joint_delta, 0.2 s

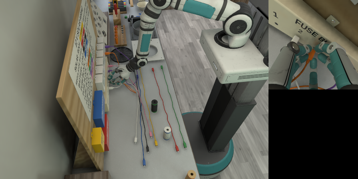R joints 19 69 102 -22 -44 112, 682 -141 111, 79 1 -62, -18 -95 -24, 23, tips 0 -19 147, 18 -6 146, 11 15 146, -11 17 147, -18 -7 147. Torso joints 922. Base. Camera 561 767 1059, -1 -65 -76, -100 8 -5

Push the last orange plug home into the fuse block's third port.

R500507494501485498485t500500500i500500500m500500500r497482494l507517493 B500500500
